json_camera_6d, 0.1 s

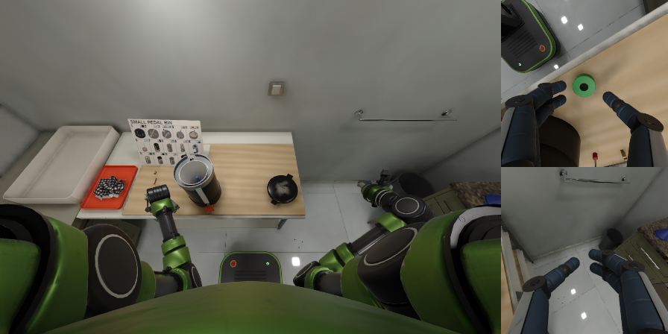R 495 68 671, 52 -19 83, 85 17 -49, 13, tips 0 -16 146, 12 15 146, -12 15 147. L -424 203 889, 3 55 84, -82 -47 34, 54, tips 0 36 145, 12 -35 147, -12 -35 147. Base. Head 0 58. Camera 1762, 0 -53 -85
{"right": {"position": [0.495, 0.068, 0.671], "rotation": [0.050, -0.965, -0.256, 0.852, 0.175, -0.493], "gripper": 0.013, "thumb": [0.000, -0.016, 0.146], "index": [0.012, 0.015, 0.146], "middle": [-0.012, 0.015, 0.147]}, "left": {"position": [-0.424, 0.203, 0.889], "rotation": [-0.577, 0.692, -0.434, -0.816, -0.470, 0.336], "gripper": 0.054, "thumb": [0.000, 0.036, 0.145], "index": [0.012, -0.035, 0.147], "middle": [-0.012, -0.035, 0.147]}, "base": [0.000, 0.000, 0.000], "head": [0.000, 1.012]}

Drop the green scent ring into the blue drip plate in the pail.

{"right": {"position": [0.495, 0.068, 0.671], "rotation": [0.050, -0.965, -0.256, 0.852, 0.175, -0.493], "gripper": 0.014, "thumb": [0.000, -0.016, 0.146], "index": [0.012, 0.015, 0.146], "middle": [-0.012, 0.014, 0.147]}, "left": {"position": [-0.426, 0.216, 0.906], "rotation": [-0.576, 0.693, -0.434, -0.817, -0.471, 0.334], "gripper": 0.054, "thumb": [0.000, 0.036, 0.145], "index": [0.012, -0.035, 0.147], "middle": [-0.012, -0.035, 0.147]}, "base": [0.000, 0.000, 0.000], "head": [0.000, 1.012]}
